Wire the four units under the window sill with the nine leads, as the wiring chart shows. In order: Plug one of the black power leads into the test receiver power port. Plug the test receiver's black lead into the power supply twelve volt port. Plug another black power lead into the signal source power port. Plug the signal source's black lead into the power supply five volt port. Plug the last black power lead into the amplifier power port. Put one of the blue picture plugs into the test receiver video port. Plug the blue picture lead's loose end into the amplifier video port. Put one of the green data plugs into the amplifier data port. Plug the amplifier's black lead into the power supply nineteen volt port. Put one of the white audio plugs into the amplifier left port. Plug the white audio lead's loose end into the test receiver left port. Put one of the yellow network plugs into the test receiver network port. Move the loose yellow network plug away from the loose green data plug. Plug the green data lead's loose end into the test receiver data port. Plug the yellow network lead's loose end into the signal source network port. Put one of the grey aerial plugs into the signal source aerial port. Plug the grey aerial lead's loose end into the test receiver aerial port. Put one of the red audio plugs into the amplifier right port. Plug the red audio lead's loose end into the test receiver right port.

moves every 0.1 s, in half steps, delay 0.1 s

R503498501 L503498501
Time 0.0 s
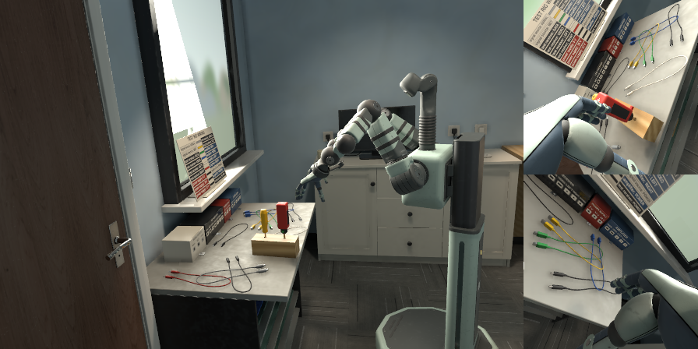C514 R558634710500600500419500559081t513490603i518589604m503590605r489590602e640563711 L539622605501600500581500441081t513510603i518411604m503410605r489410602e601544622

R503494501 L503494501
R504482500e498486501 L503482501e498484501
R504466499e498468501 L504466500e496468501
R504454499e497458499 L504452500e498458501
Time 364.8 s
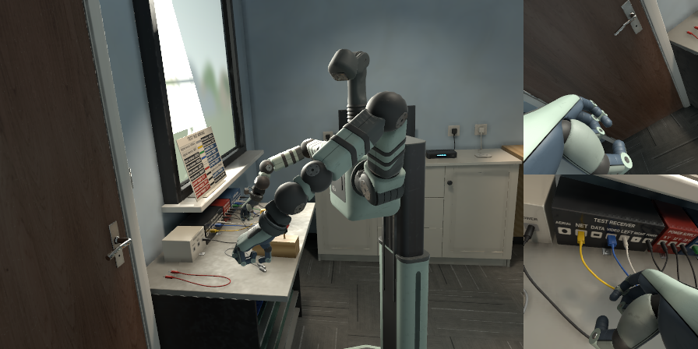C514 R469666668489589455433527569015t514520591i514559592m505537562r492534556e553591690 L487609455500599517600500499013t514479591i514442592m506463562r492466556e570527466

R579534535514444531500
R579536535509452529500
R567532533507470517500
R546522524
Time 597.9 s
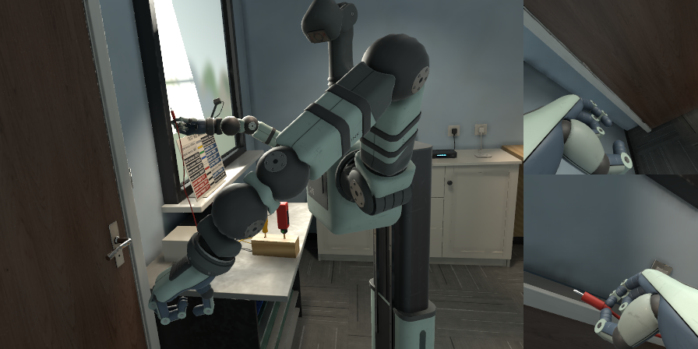C514 R421533580432466435427531561000t514530591i516545592m506537555r492535549e531576610 L467585371499598517600500505013t514479591i514442592m506463562r492466556e549503388

B478471500
B473463501
B469457501
B465453500
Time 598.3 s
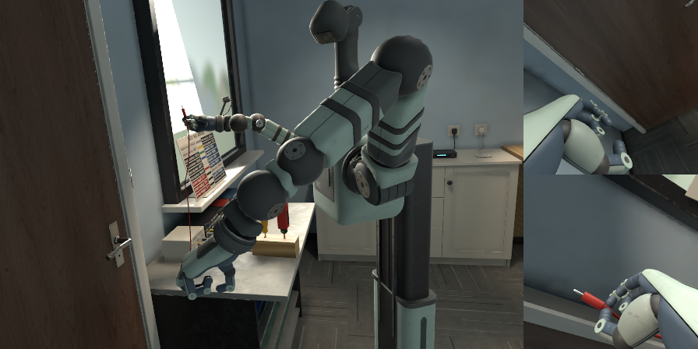C514 R429533597432466436427531561000t514530591i516545592m506537555r492535549e537577624 L475584388499599517600500505013t514479591i514442592m506463562r492466556e556502402

B462449500
R502498499 B461448501
B462448501
B462449500
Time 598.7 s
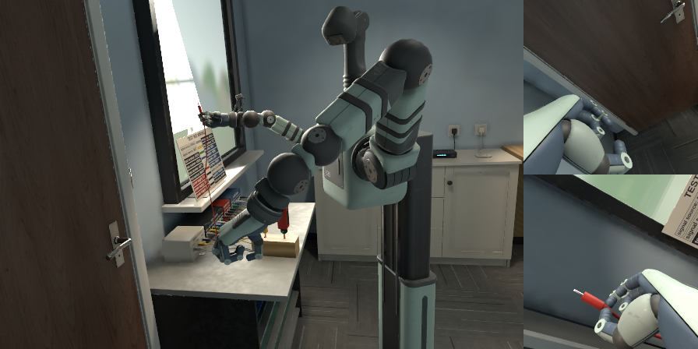C514 R441533626432466435427531561000t514530591i516545592m506537555r492535549e550576656 L488584417499599517600500505013t514479591i514442592m506463562r492466556e570503434

B465454500
B469458500
B474464501
B479471501
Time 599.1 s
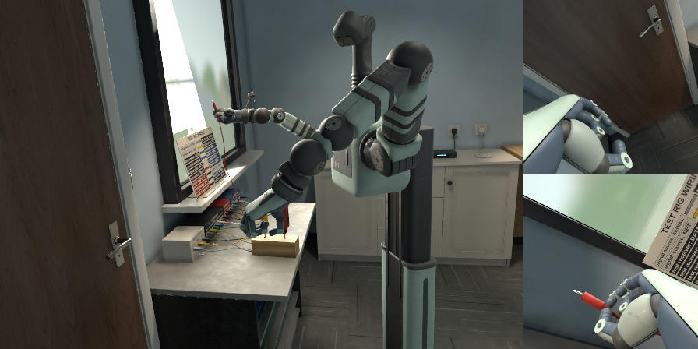C514 R450533647432465436427531561000t514530591i516545592m506537555r492535549e558576674 L496584438499599517600500505013t514479591i514442592m506463562r492466556e577503451

B484478500
B490487500
B495495500
B491496500
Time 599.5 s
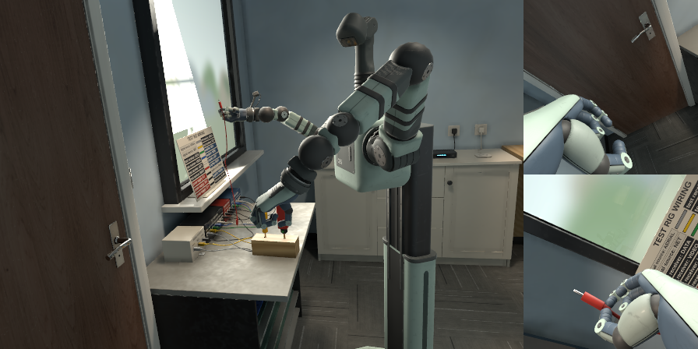C514 R454533656432466435427531561000t514530591i516545592m506537555r492535549e562576685 L501584447499599517600500506013t514479591i514442592m506463562r492466556e582503462

B481491500
B468484500
B458478500
B450475500
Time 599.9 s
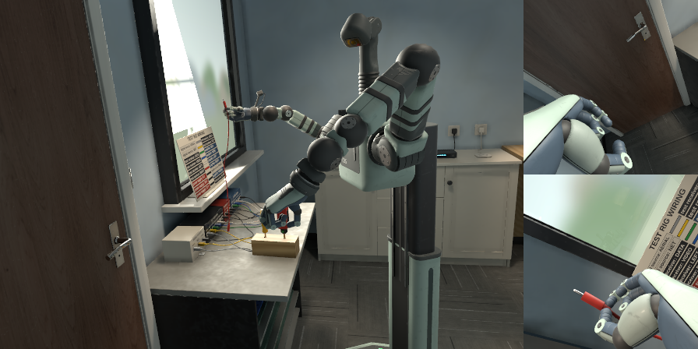C514 R464533662432466435427531561000t514530591i516545592m506537555r492535549e574577694 L511585454499598518600500506013t514479591i514442592m506463562r492466556e594502472

B447473500
B447474500
B451476500
B458479500
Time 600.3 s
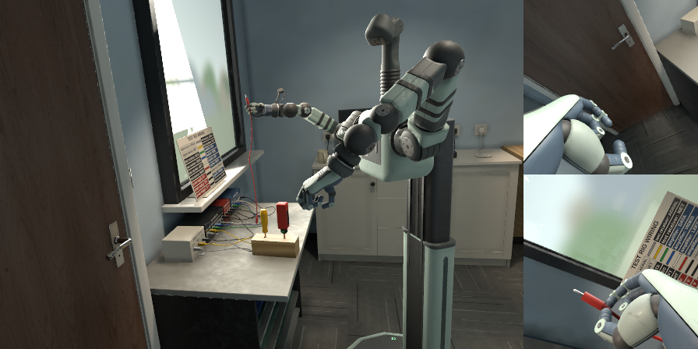C514 R485533682432466435427531561000t514530590i516545592m506537555r492535549e594576711 L532584472499599517600500506013t514479591i514442592m506463562r492466556e613503489

B467483500
B477488500
B489495500
hold
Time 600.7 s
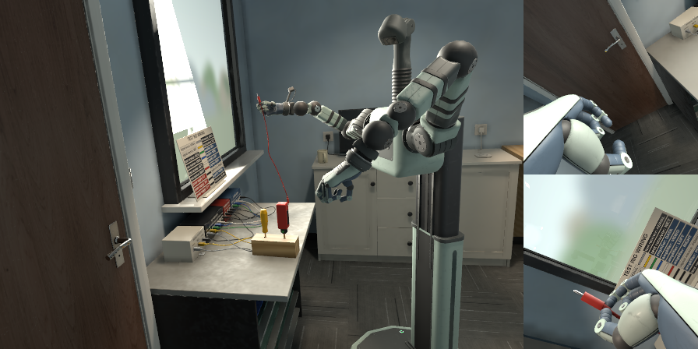C514 R495533689432465435427531561000t514530590i516545592m506537555r492535549e602576718 L541583480499599517600500506013t514479591i514442592m506463562r492466556e622503496

hold
hold
hold
hold
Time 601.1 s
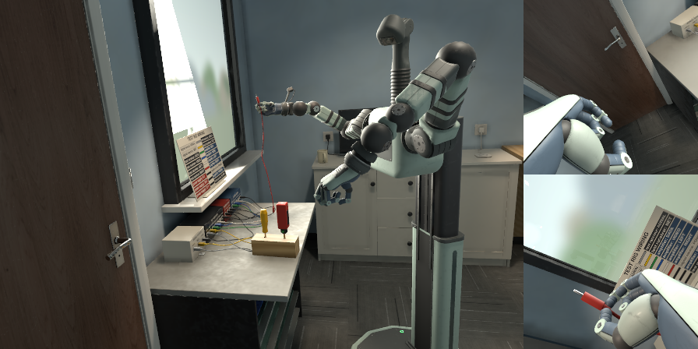C514 R492533687432466435427531561000t514530590i516545592m506537555r492535549e603576718 L539585478499598517600500506013t514479591i514442592m506463562r492466556e622503496

hold
hold
hold
hold
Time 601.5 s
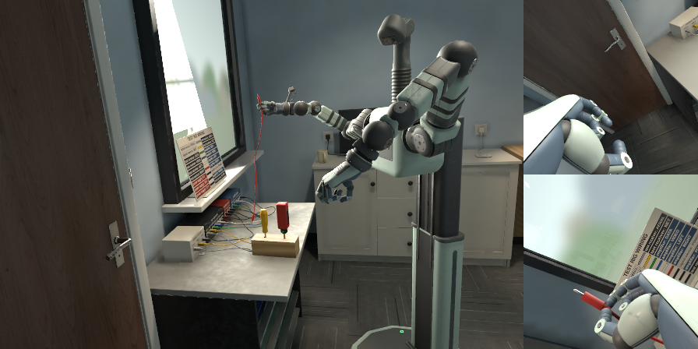C514 R494533689432466435427531561000t514530590i516545592m506537555r492535549e603576718 L541584480499599517600500506013t514479591i514442592m506463562r492466556e623502496

hold
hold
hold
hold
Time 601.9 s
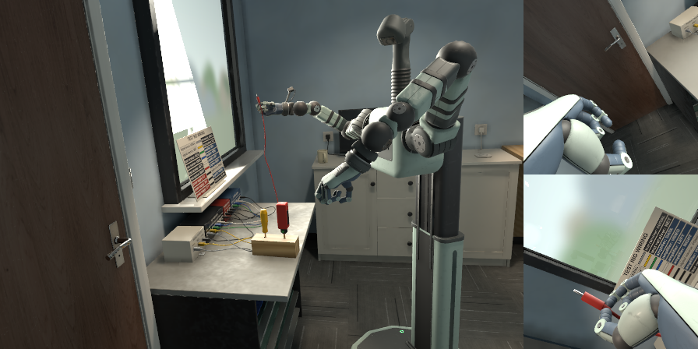C514 R493533688432466435427531561000t514530590i516545592m506537555r492535549e603576718 L540584479499599517600500506013t514479591i514442592m506463562r492466556e622503496

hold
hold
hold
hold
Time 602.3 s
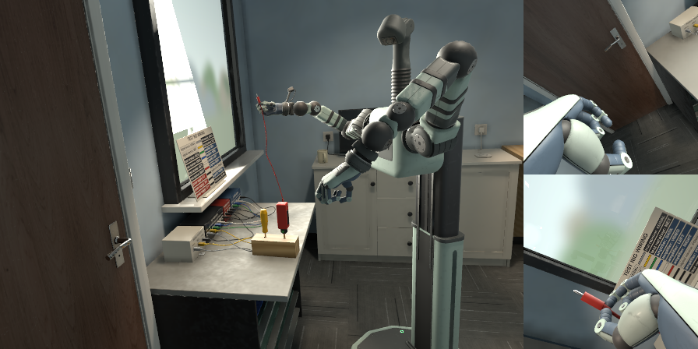C514 R493533688432466435427531561000t514530590i516545592m506537555r492535549e603576718 L540584479499599517600500506013t514479591i514442592m506463562r492466556e622503496

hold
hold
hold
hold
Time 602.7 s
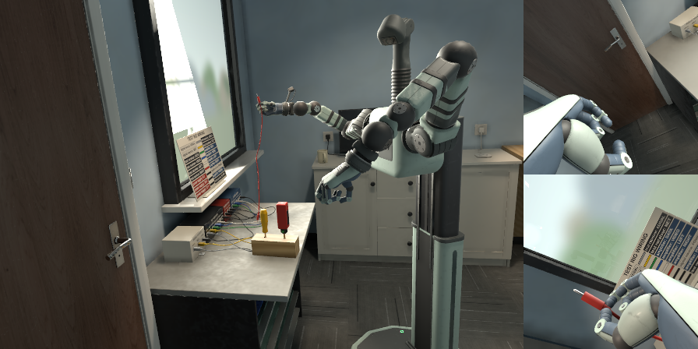C514 R493533688432466435427531561000t514530590i516545592m506537555r492535549e603576718 L540584479499599517600500506013t514479591i514442592m506463562r492466556e622503496

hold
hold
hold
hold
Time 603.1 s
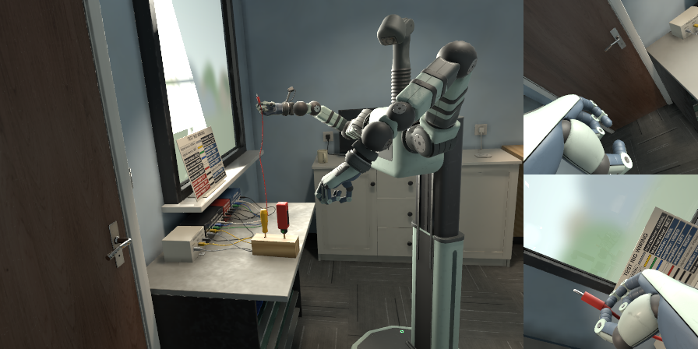C514 R493533688432466435427531561000t514530590i516545592m506537555r492535549e603576718 L540584479499599517600500506013t514479591i514442592m506463562r492466556e622503496

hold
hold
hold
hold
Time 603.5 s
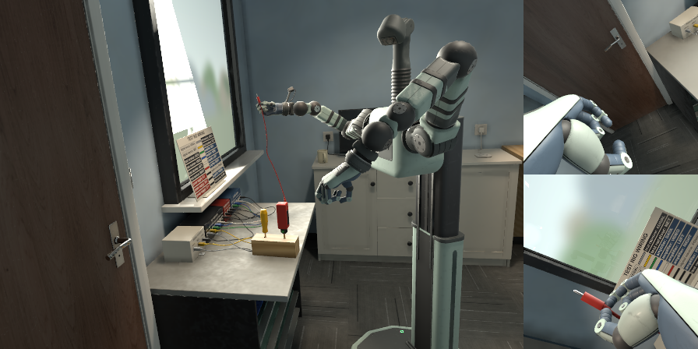C514 R493533688432466435427531561000t514530590i516545592m506537555r492535549e603576718 L540584479499599517600500506013t514479591i514442592m506463562r492466556e622503496

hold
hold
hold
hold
